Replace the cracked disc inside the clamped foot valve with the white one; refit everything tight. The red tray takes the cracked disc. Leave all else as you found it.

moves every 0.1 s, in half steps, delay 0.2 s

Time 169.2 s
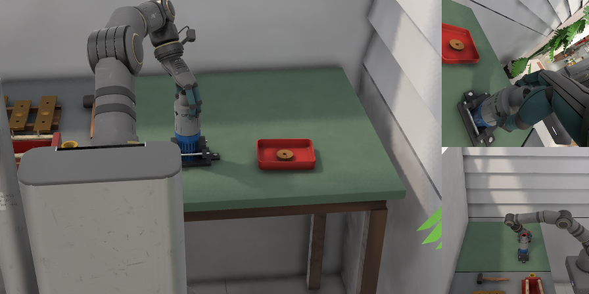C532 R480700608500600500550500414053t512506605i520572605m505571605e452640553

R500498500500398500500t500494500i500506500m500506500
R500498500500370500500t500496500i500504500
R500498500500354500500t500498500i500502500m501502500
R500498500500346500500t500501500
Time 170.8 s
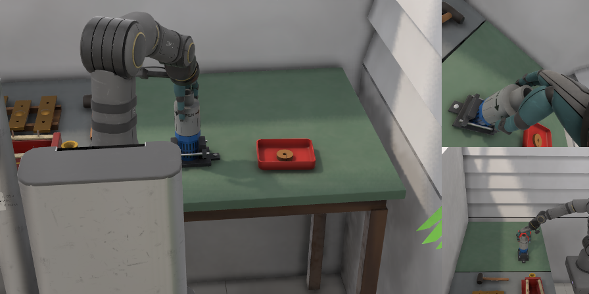C532 R480700608500600499514501599061t512503605i520576605m506576606e458620514

R498498504503390500500
R498496504503368503500
R498496504503352503500
R500498503503346503500
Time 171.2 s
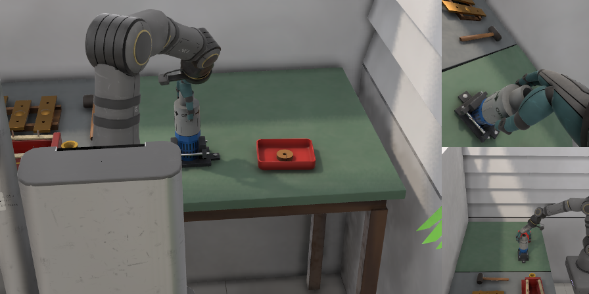C532 R480700608500600499451501587061t512503605i520576605m506576606e460622522

R501500502501344502500
R502502499501344502500
R500500497500344503500
R500500497498350501500
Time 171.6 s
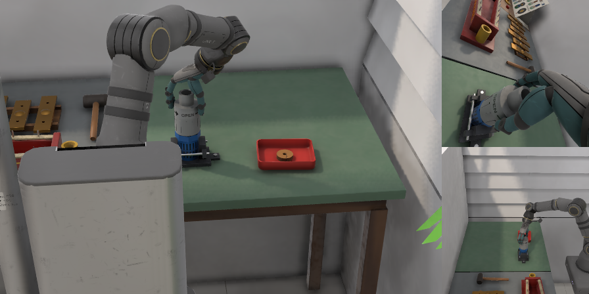C532 R480699608501600500405501530061t512503605i520576605m506576606e467630540

R502500499498364501500
R502500499498390501500
R500498500498430501500
R500498500500464500500
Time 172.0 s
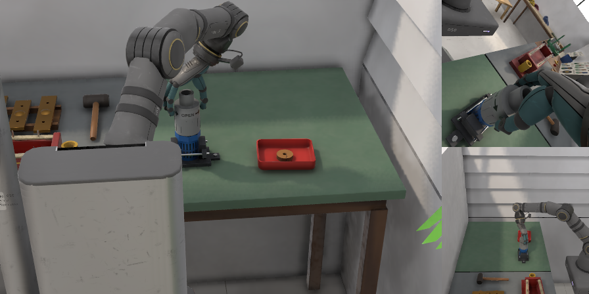C532 R480700608500600500410500455061t512503605i520576605m506576606e471642552

hold
hold
hold
hold
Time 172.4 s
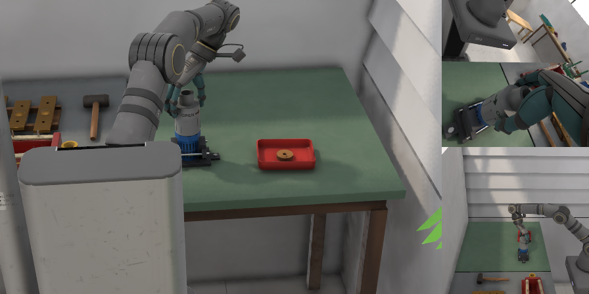C532 R480700608500600500419500442061t512503605i520576605m506576606e471644554

hold
hold
R500500500
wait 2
Rt500503500i500495500m500496500
R500500500t500504500i500494500m500495500
Rt500504500i500494500m500495500
Rt500504500i500495500m500495500
Rt500504500i500499500m500500499
Rt500507500i500496500m500496499
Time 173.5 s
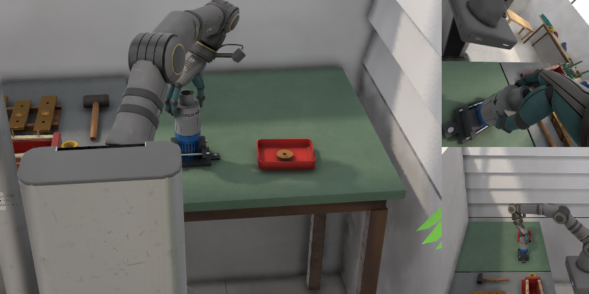C532 R480700608500600500419500442052t513507605i520571605m506571605e471644554

Rt501520498i499490499m500490498
Rt502531494i499484498m499484497
R500500500500508500500t502532493i498483498m499484496
R500500500500536500500t503533492i498481498m499482496
R500500500500572500500i498482497
R498500501500610500500t503533492e489444446
R498500501500636500500i498482497
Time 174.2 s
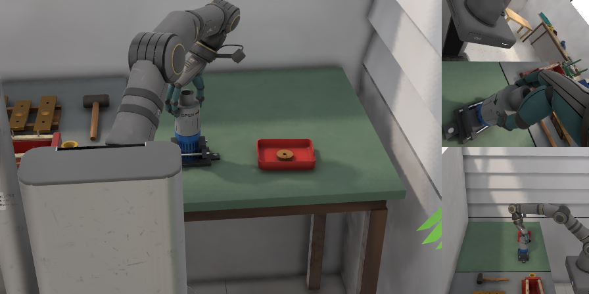C532 R480700608500600500411500455048t513509605i520569605m504569605e471642552

R498500501500652500500
R501500502501658502500
R501500502501660502500
R501500502501660502500
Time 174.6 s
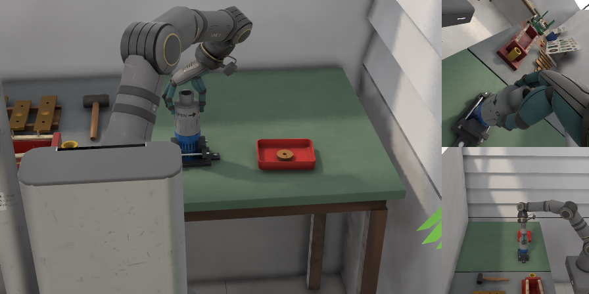C532 R480700608501600500405501530048t513508605i520568605m504569605e467630540

R502500499500660500500
R502500499500652500500
R502500499500630500500
R502500499503606500500
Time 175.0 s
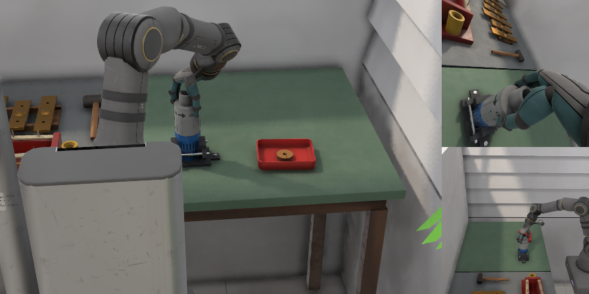C532 R480700608500600499452501588048t512508605i520568605m504569605e460622522

R500500500502588499500
R500500500502580499500
R498500501500576500500
R500500500500576500500
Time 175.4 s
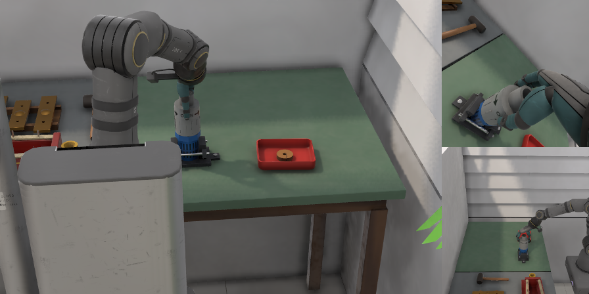C532 R480700608499600499511501599048t512509605i520569605m504569605e458620514

R500500500499578498500
R501500502500586497500
R501500502499608496500
R501500502499630496500
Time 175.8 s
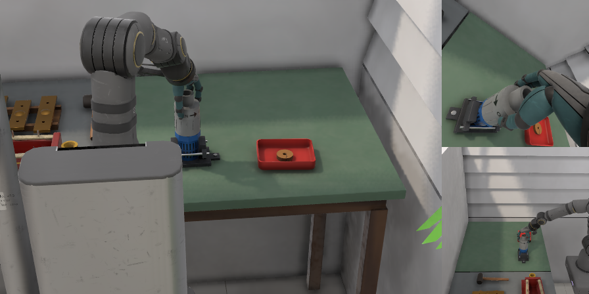C532 R480700608498600500550501586048t511509605i520569605m504570605e457620514

R501500502499648496500
R501500502499658496500
R501500502497660497500
R500500500497658497500
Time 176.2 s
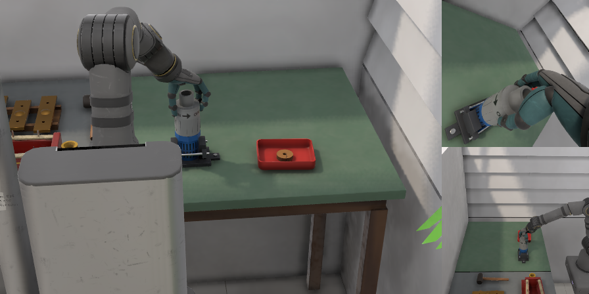C532 R480700608499600501597501524048t512509605i520569605m504570605e453623526

R500500500499646498500
R500500500497630500500
R500500500497608500500
R499500498497590500500
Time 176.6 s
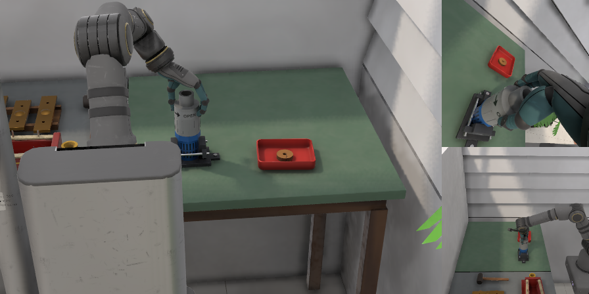C532 R480700608500600501584501445048t509509604i521569605m505570605e450632544

R499500498497570500500t509533492i496482497m500482496
R497500497500552500500
R497500497500534500500t516533492m499482495
hold
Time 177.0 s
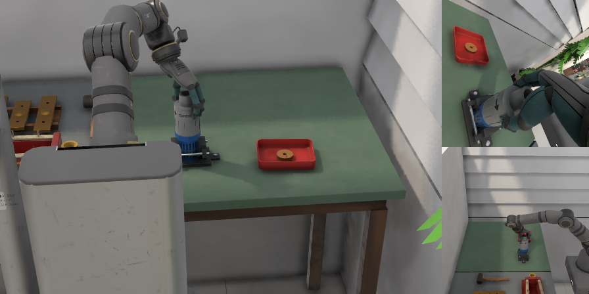C532 R481700608501600500556500417047t503510604i522568605m507570606e451640553

Rt520533492i496482496
Rt521533492
Rt522533491
Rt521533492
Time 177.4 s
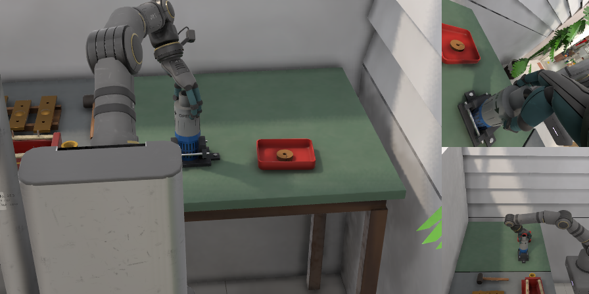C532 R480700608501600500548500412046t502510603i522568605m508570605e452641554

R498498501501502502500t512516499i497492499m498491498
R500498500501500502500t499500500i499500500m500500501
Rt500499500i500501500m500501500
R500498500500498500500t500498500i500501500m500501500
R500498500500496500500t501498500i500502500m500502500
R500498500500494500500t501497500i500503500m500503500
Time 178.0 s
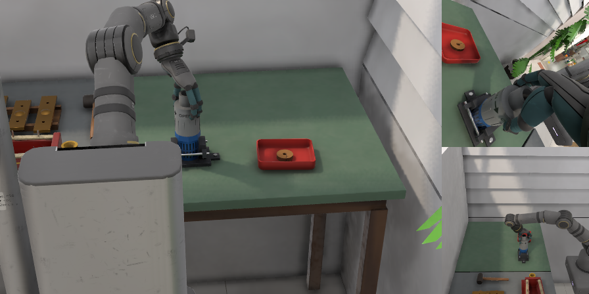C532 R480700608500600500549500413051t501508603i522570605m508572606e452640553

R500486500500478500500t505491500i499509500m499508499
R500468500500454500500t507488500i498511500m498512499
R500438500500424500500t508486500i498512500m498515500
R500412500500400500500t506489500i498508500
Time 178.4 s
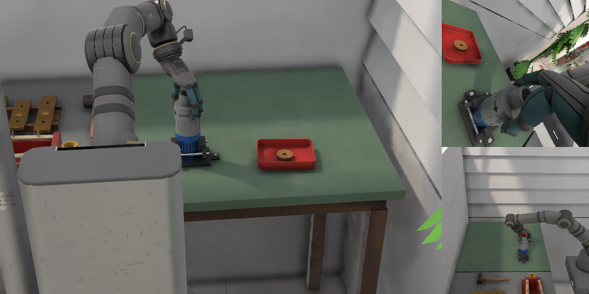C532 R480697608500600501561500421070t507498604i521580605m507582605e451638551

R500394500500386500500
R500386500499378498500t503498500i500503499
R500392500499382498500
R500408500499392498500i500502499
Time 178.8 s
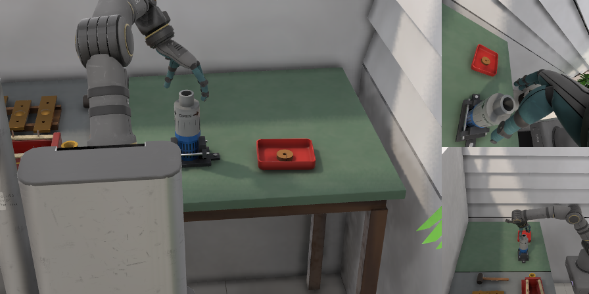C532 R480684608500600501593501462081t512490603i520587605m506590606e450628537

R500434500499420498500
hold
R501484502500480500500
hold
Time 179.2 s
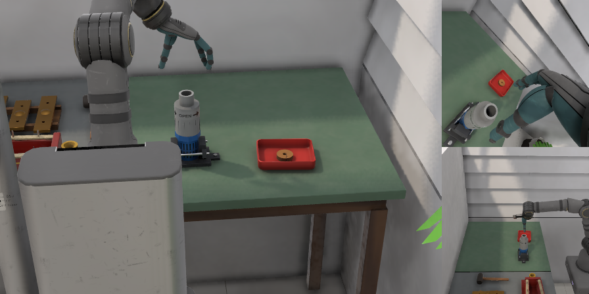C532 R480671608500600500599500512081t513490603i520585605m506590606e453622524

hold
hold
hold
hold
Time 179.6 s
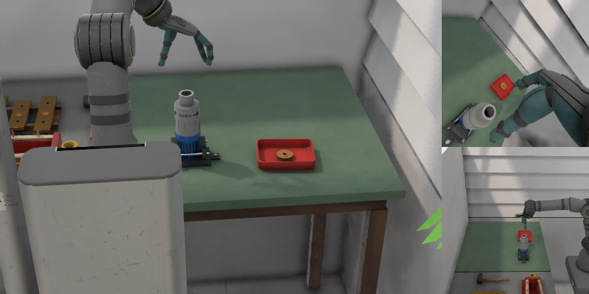C532 R480671608500600500599500514081t513490603i520585605m506590606e453622523

hold
hold
hold
hold
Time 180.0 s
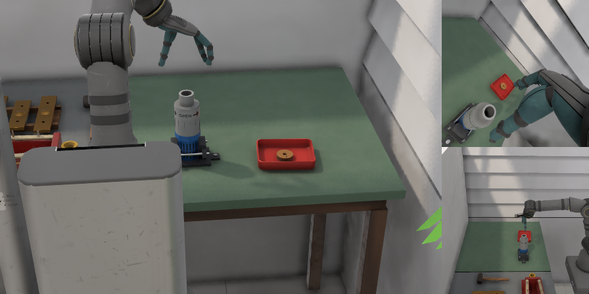C532 R480671608500600500599500514081t513490603i520585605m506590606e453622523

hold
hold
hold
hold
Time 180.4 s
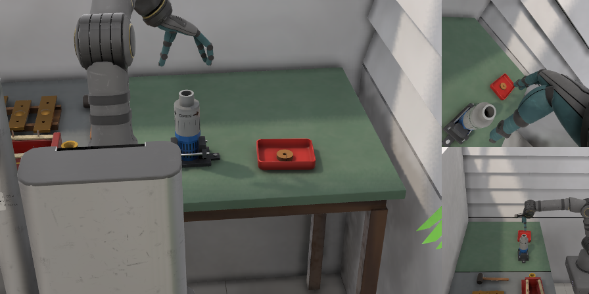C532 R480671608500600500599500514081t513490603i520585605m506590606e453622523

done
